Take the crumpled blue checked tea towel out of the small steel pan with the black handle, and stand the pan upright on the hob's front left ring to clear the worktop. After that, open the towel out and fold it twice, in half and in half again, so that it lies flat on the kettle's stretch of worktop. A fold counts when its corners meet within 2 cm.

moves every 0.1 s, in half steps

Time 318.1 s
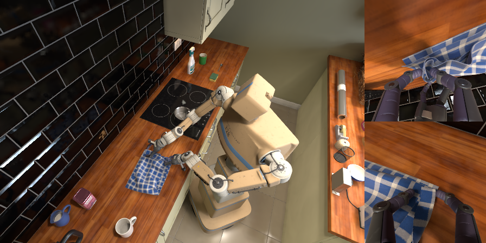C550 R449805431433574499499500600041t500471646i500528646e530770485 L484806416438571533439482423013t500517644i500487644e556742345

R504488500 L505496505i500497502
R504474500 L505496505t500501501
R504462500 L505494505i500498501
R504458500 L505494505
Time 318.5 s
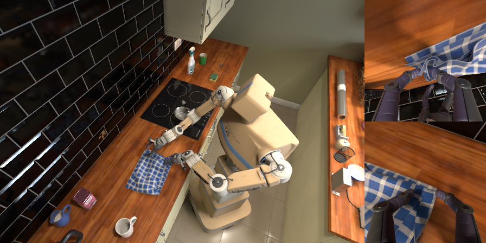C550 R450800431433574499499500600041t500471646i500528646e530770485 L485805417438571533439482423017t500518645i500485646e556742346

R513456506500496500500 L507492509
R526454515500490500500 L510486515
R539452523500486500500 L517480520
R548450530500482500500 L520478518500498500500
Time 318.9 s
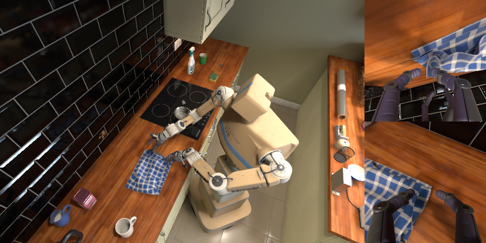C550 R455791435433574494491501600041t500471646i500528646e533772487 L487803420438571533439482423017t500518645i500484646e556741347

R552448532502480500500 L531480506504496500500t500505501i500493501e499494492
R550450532502482500500e550532482 L543480491506492499500
R548452528502484500500 L554480479508488499500
R541462525502486500500 L558482477508486497500t500502500i500497500
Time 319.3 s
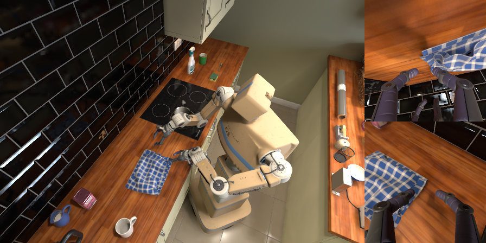C550 R465781441435574485478500598041t500471646i500528646e544779484 L496799418436570532444486418028t500523646i500478647e557742342

R528472517500490500500 L552482479508488497500
L546486482506490499500
L535490486504492500500
R502498500 L517494492
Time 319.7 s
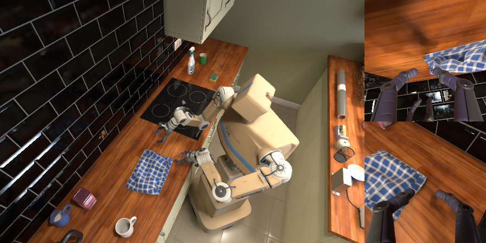C550 R467779443435574483475500597041t500471646i500528646e547781481 L504797415435569530449490414029t500524646i500477647e559745337

L506496497
hold
hold
R491498479500496504500t500488500i500513500 L499496474502496500500t500511500i500488500
R479502458499492506500t500486500i500515500 L495492446504494498500t500520500i500480500
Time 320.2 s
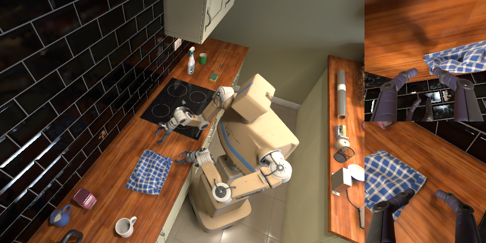C550 R467780442435574482474500597044t500469646i500530646e547781481 L503797413434569530450490414033t500525646i500476647e560745336

R469504441497488506500 L493490424504492498500
R463504432495484509500 L490488417504492500500
R461504430495484511500 L490490417504490500500
R461506432495484511500 L488492419504490500500
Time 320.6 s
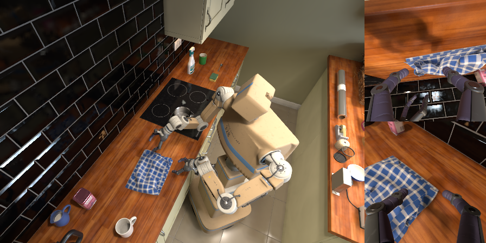C550 R458781428433570475465501594069t500457646i500543646e543779476 L501795397434570528456493411068t500543646i500458647e564744323

R461504432495484509500 L484492421504492498500
R461504430495484509500 L483494426504492498500i500499500e522482451
R461504432495484511500 L479494428504492500500
R461506432495484511500 L477496428504492500500
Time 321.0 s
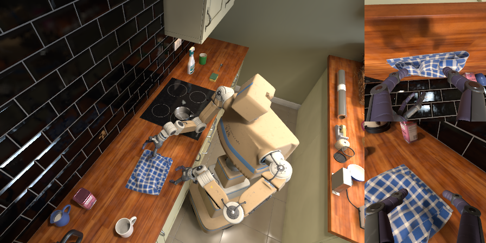C550 R449783414432565465455501589069t500457646i500543646e539775470 L496794381433570525461496408069t500543646i500457647e569741312

R461506432495486511500e469474474 L477496428504492500500
R464504436495486509500e469470476 L478496432504492500500
R470502449495488507500 L480496440504492500500
R482500466497492506500 L486498455502494500500
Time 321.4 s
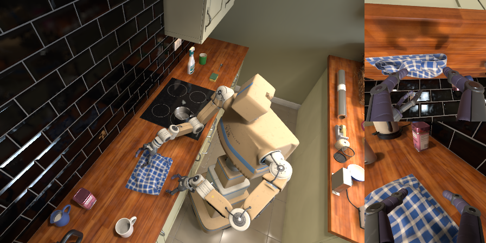C550 R441784401433560457447500585069t500457646i500543646e534769465 L491794366432569524467499406069t500543646i500457647e573740305

R492498485499496504500 L493498477
L499496492
R502496502
hold
hold
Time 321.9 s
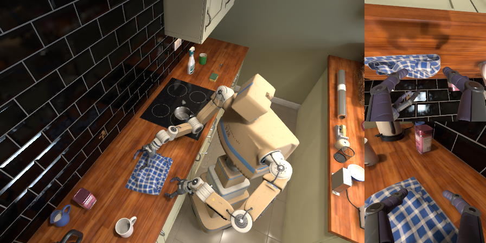C550 R440785399432559456445500584069t500457646i500543646e533768464 L490794363432569523468499405069t500543646i500457647e574739304

hold
L500498504
R500498504
hold
hold
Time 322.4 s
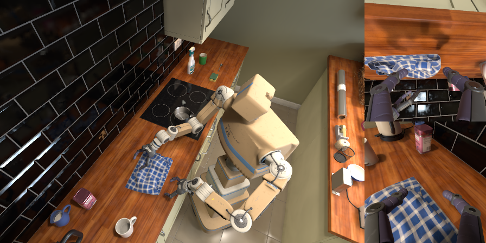C550 R440785399432559456445500584069t500457646i500543646e533768464 L490794364432569523468499405069t500543646i500457647e574739304

hold
R517500504t500489500i500510500 L509500523t500495500i500505500
R529502508500500498500 L515502542500502500500
R538506511 L519504558t500495500
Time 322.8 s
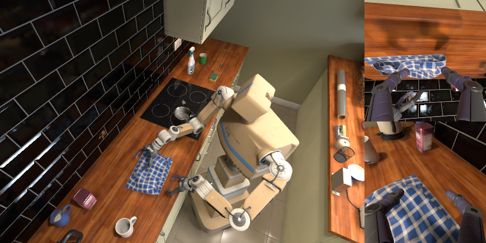C550 R443785400433559456445500584086t500448646i500551646e535770465 L492795369432569524467500406062t500539646i500461647e573740306

R539506509502500498500t500497500 L520504560500504502500t500499500i500501500
R539506509 L522504562t500493499i500510499
R541506509502498498500 L522504562502502502500t500498500i500503500
R542506511501500496500 L522504562502502502500t500492499i500511498
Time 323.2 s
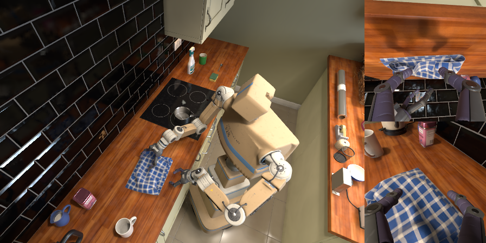C550 R452787402434561456445500583090t500446646i500553646e540775467 L496796382432568525465500406052t500535646i500467646e570744312

R539506509 L520504560500504502500t500501500i500498500
R539506509502500498500 L520504562e480508535
R539508509 L520504562500504500500
R540506511502500498500 L520504560500504502500
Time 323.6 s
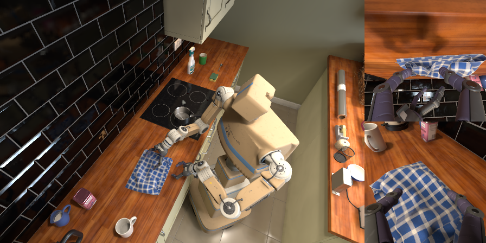C550 R460789404435562457445500583090t500446646i500553646e545778470 L499798394432568527463500407053t500535646i500465646e567746319

R539506509504500498500 L521506558
R535504506 L518502548500502502500
R527504505502500498500e505504511 L515500538
R516500502e503502506 L509500521
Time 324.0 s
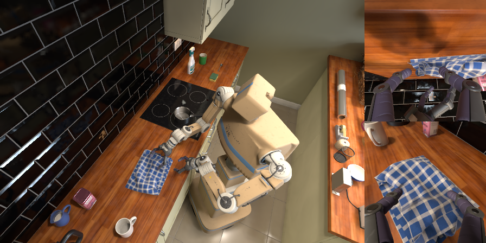C550 R466791405436564458445500583090t500446646i500553646e547780474 L503799404431567528462500408054t500536646i500465646e565749326

L505498507
hold
R502498500
hold
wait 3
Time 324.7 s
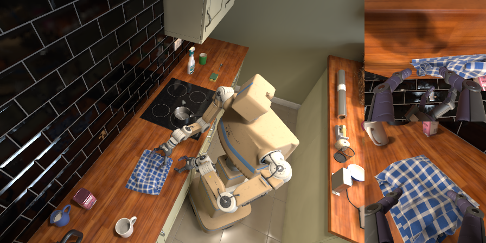C550 R466791405436564458445500583090t500446646i500553646e548780474 L503799404431567528462500408054t500536646i500465646e565749327

hold
L486500504500496498500t500509500i500491500
L467504508499490494500
L457506511497488492500
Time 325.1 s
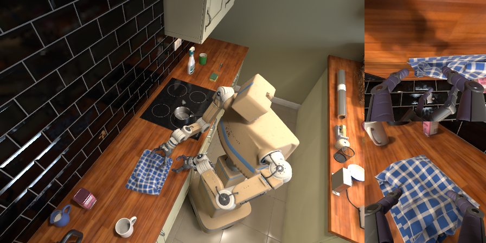C550 R466791405436564458445500583090t500446646i500553646e548780474 L498800405432569525466500406068t500543646i500458647e563749330

L455506512497488494500
L461506511498490496500
L469508508500490496500
L477512507
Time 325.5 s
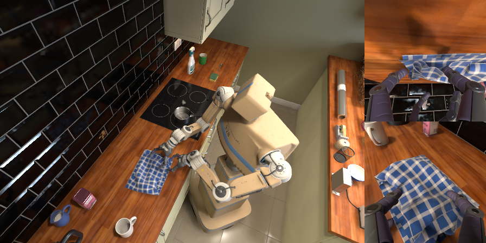C550 R466791405436564458445500583090t500446646i500553646e548780474 L490802407433572519473500404071t500544646i500456646e560748340

L482514504
L486514502
L490514501
L496508500500500500500
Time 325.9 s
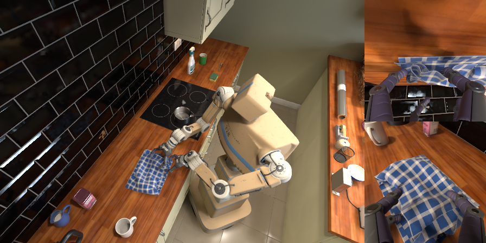C550 R466791405436564458445500583090t500446646i500553646e548780474 L487806408433572519473500404071t500544646i500456646e560748343

L500502500
hold
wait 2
L502502500
L500506498
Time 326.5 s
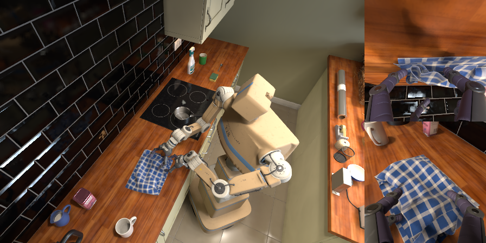C550 R466791405436564458445500583090t500446646i500553646e548780474 L486806408433572519473500404071t500544646i500456646e560748343

L500510498
L498508498
L500506500
L502502500
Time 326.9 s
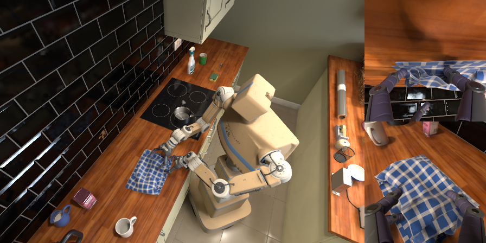C550 R466791405436564458445500583090t500446646i500553646e548780474 L485809408433572519473500404072t500544646i500456646e560749344

L504502500
hold
hold
Li500499501
L508502503500500500500
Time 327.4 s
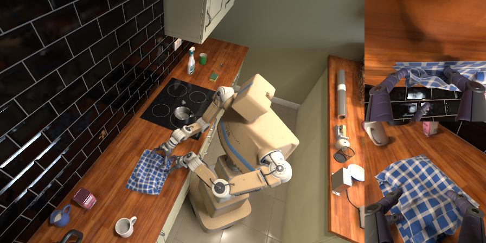C550 R466791405436564458445500583090t500446646i500553646e548780474 L486809408433572519473501404071t500545646i500457646e560749344

L513502506502500500500
L520502512502500498500
L524500513
L528500517i500498500
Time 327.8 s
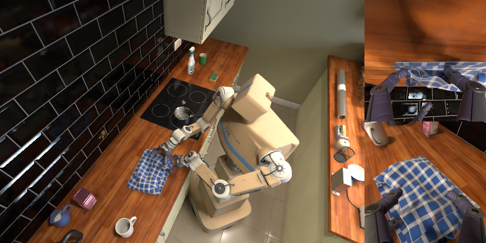C550 R466791405436564458445500583090t500446646i500553646e548780474 L488809410434572520473502404072t500545646i500457647e561750344

L528500517t500499501i500498500
L526500517
L526500517t500498501i500498500
L526500517
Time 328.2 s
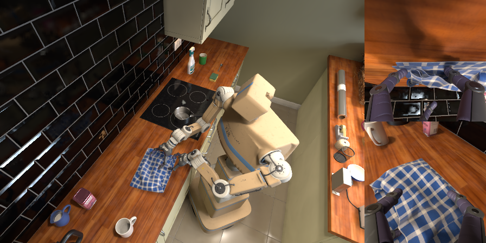C550 R466791405436564458445500583090t500446646i500553646e548780474 L493809413434572520473502404073t500546647i500456647e561752345

L526500517t500499500i500501500
L526500517t500496499i500507499
L528500517t500493499i500512499
L526500515t500492499i500511499
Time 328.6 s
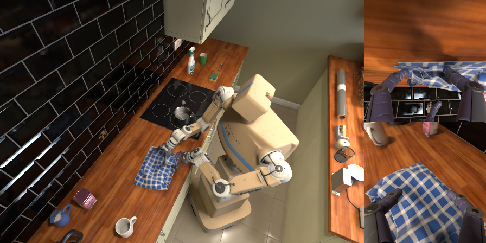C550 R466791405436564458445500583090t500446646i500553646e548780474 L498809417434572520473502404065t500543646i500461646e562753346

L524500515t500493500
Lt500494500i500504500
L508500503
hold
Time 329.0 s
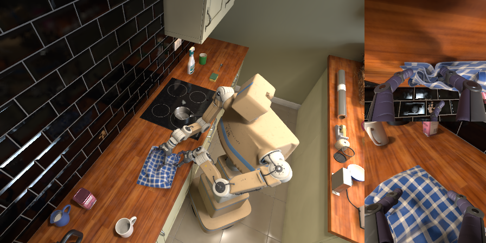C550 R466791405436564458445500583090t500446646i500553646e548780474 L501809419434572520473502404052t500537646i500468646e563754347

Lt500497500
hold
Lt500498500
Li500500501
Lt500501500i500497501
Lt500506500i500491501
Lt500509500i500487500
Lt500510500i500486500
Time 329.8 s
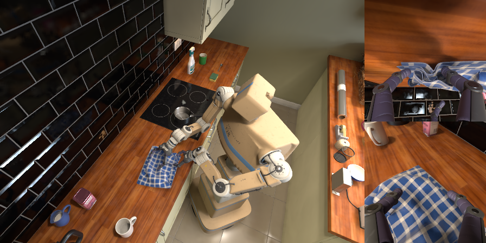C550 R466791405436564458445500583090t500446646i500553646e548780474 L501809419434572520473502404064t500541646i500461647e563754347

Lt500508500i500488500
Lt500506500i500491500
Lt500505500i500493500
hold
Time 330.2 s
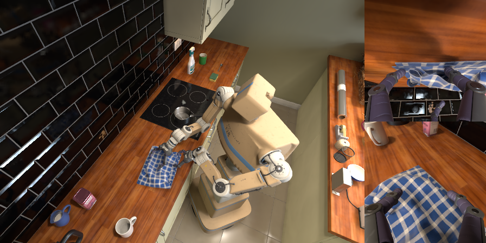C550 R466791405436564458445500583090t500446646i500553646e548780474 L501809419434572520473502404078t500547646i500452647e563754347

hold
Lt500497500i500504500
Lt500491500i500514500
Lt500485499i500523498
Lt500483498i500524497
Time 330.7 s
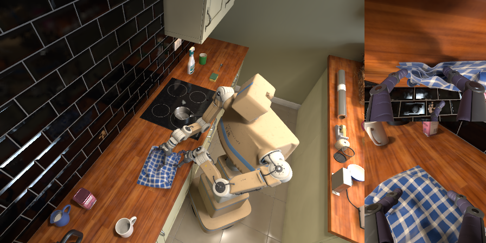C550 R466791405436564458445500583090t500446646i500553646e548780474 L501809419434572520473502404063t500541646i500461646e563754347

Lt500487499i500516498
Lt500490499
Lt500494500
Li500501501
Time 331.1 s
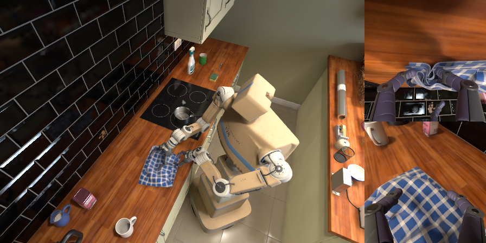C550 R466791405436564458445500583090t500446646i500553646e548780474 L501809419434572520473502404035t500527645i500476644e563754347

Lt500498501i500499501
hold
Li500498501
Lt500504501i500494501
Lt500512501i500487502
Lt500518501i500482501
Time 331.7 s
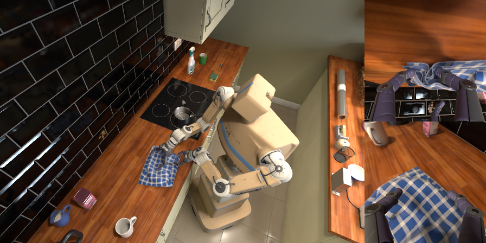C550 R466791405436564458445500583090t500446646i500553646e548780474 L501809419434572520473502404041t500529646i500471646e563754347

Lt500517500i500483500
Lt500514500i500486500
L502500498t500510499i500490499
Lt500508500i500493500
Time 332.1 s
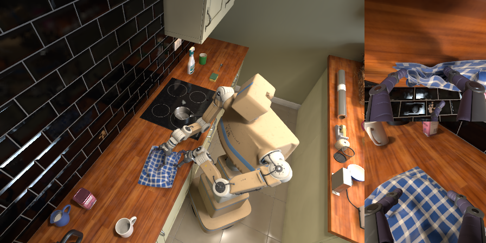C550 R466791405436564458445500583090t500446646i500553646e548780474 L501809419434572520473502404075t500546646i500454646e563754347

hold
Lt500497500i500504500
Lt500489500i500516500
L502498498t500480499i500528497
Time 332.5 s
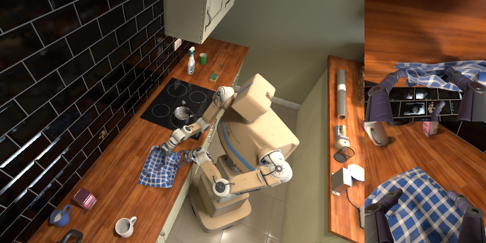C550 R466791405436564458445500583090t500446646i500553646e548780474 L501809419434572520473502404074t500546646i500455646e563754347

Lt500477497i500532494
Lt500482497i500522495
Lt500488498i500511498
Lt500494500i500502501
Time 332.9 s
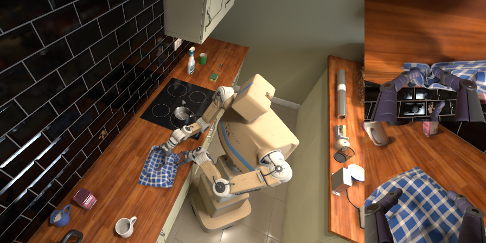C550 R466791405436564458445500583090t500446646i500553646e548780474 L501809419434572520473502404022t500523643i500484642e563754347

Lt500498501i500498503
Lt500500502i500497503
Li500497502
hold
Li500498501
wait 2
Lt500521501i500481501
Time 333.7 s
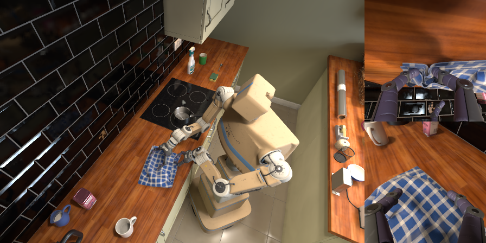C550 R466791405436564458445500583090t500446646i500553646e548780474 L501809419434572520473502404024t500521645i500481645e563754347

Lt500521502i500475502
Lt500521501i500477501
Lt500513500
hold
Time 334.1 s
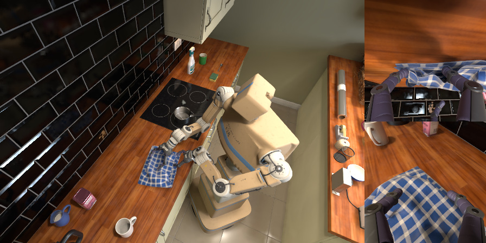C550 R466791405436564458445500583090t500446646i500553646e548780474 L501809419434572520473502404068t500543646i500458647e563754347

hold
Lt500503500
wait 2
R489498491500496500500t500515500i500487500
R473502481502492498500
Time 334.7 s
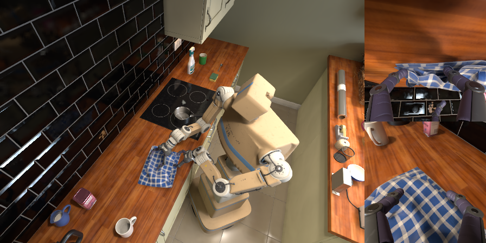C550 R464791404437564457443500582078t500453646i500547646e547780473 L501809419434572520473502404071t500545646i500457647e563754347

R467502476502490498500i500487500
R465502476502490498500t500504500i500488500
R465502476502490498500i500488500
R467502478502490498500t500505500i500495500
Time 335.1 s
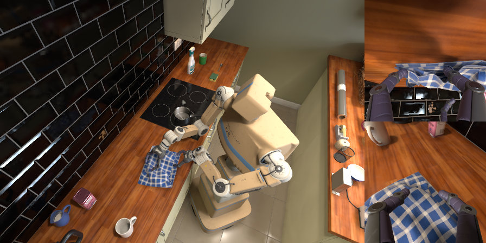C550 R456793399442567453437500578056t500461646i500533646e543776464 L501809419434572520473502404071t500545646i500457647e563754347

R471502479500490500500t500510500i500495500
R475500481500492500500t500503500i500495500
R486498488t500510498i500481496
R498498496t500504499i500495499
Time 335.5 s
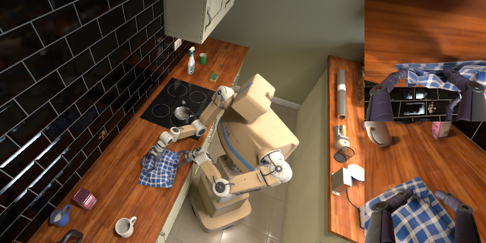C550 R452793396444567451434500575036t500470645i500523645e539772461 L501809419434572520473502404071t500545646i500457647e563754347

R502498500500500500500t500514497i500485496 L504500500
Rt500499501i500508502
R502496500i500508502
hold
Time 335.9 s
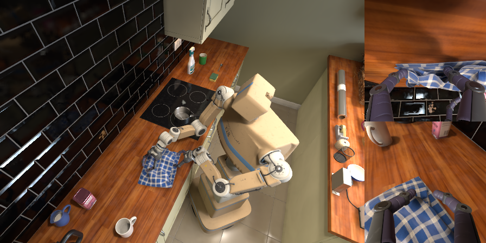C550 R451793396444567451434500575037t500472646i500526646e539772461 L501809419434572520473502404071t500545646i500457647e563754347

hold
hold
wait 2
R499510492498498502500
R494524485499496504500e489494505
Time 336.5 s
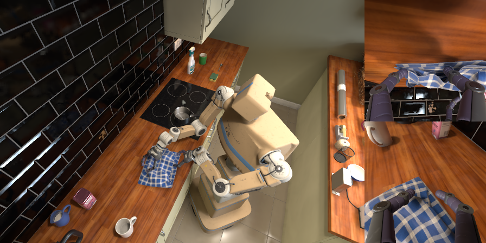C550 R451794395444566450434500575041t500471646i500528647e539772461 L501809419434572520473502404071t500545646i500457647e563754347

R492532483499494504500e487494506
R492532487496496502500e488494503
R499528488
R501520492
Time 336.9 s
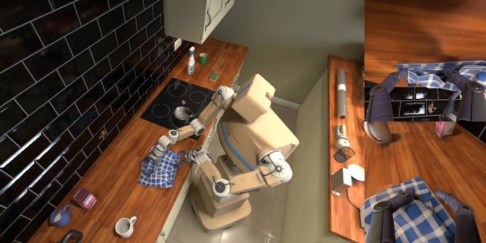C550 R449801392444565448432500573041t500471646i500528647e537771462 L501809419434572520473502404071t500545646i500457647e563754347

R501518496500498502500
R502520498
R502520498
R502516498
